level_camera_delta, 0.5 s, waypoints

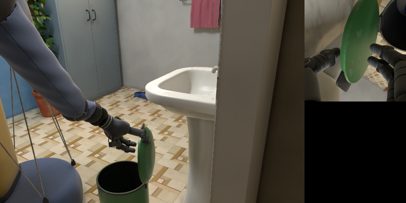R -75 528 878, 59 73 34, -80 48 37, 58, tips 0 -41 176, 15 39 178, -15 39 178. Camera 1084, -1 36 93, 100 3 0

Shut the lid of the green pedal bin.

R410512532469495480499t500501500i500500499m500500500
